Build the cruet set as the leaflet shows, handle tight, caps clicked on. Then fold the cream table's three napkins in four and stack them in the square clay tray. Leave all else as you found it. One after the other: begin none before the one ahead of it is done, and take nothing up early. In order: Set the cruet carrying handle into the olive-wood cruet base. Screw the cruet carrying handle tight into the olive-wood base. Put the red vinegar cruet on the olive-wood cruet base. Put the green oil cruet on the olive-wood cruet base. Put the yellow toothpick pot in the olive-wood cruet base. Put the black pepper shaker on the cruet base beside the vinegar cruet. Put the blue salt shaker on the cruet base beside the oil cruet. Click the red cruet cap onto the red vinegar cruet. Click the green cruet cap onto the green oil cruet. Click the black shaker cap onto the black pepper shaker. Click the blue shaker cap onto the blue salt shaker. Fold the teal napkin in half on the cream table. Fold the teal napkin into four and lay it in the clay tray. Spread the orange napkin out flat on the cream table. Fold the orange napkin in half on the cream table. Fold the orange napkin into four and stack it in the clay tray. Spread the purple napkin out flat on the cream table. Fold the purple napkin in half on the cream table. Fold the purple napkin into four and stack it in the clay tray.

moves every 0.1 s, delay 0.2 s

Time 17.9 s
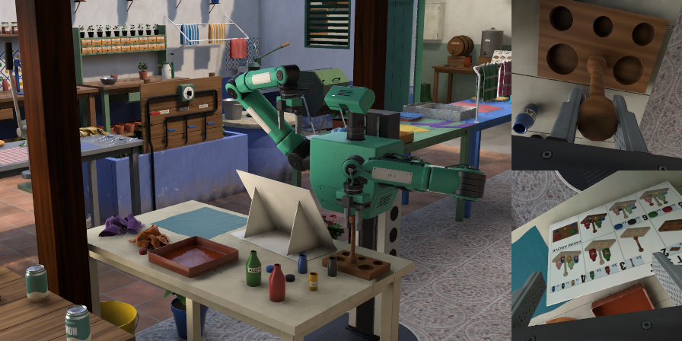C514 R535620878503600502551500414110e486585954 L586688789500600500574500433031e674642762

hold
L502502503
L503502502
L502502501
L502502500
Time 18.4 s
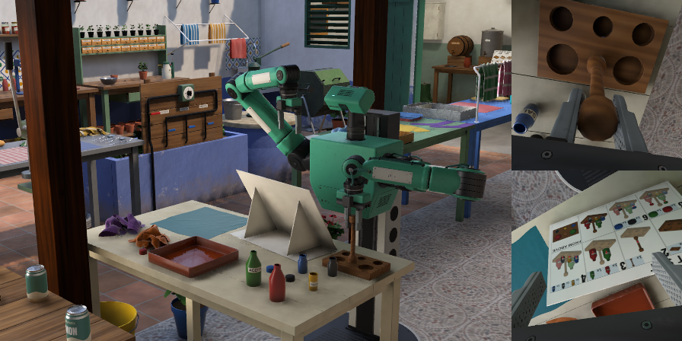C514 R535620878503600502551500414110e486585954 L586688789500600500574500433031e674642762

hold
L502502499
L501502499
hold
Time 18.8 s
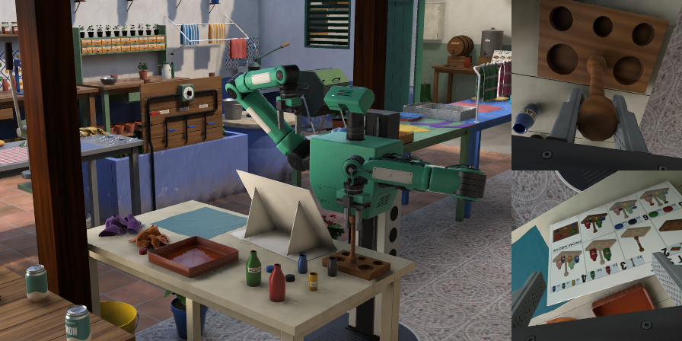C514 R535620879503600502551500414110e486585954 L586688789500600500574500433031e675642762

L501502498
L500502498
L499503498
L499503499
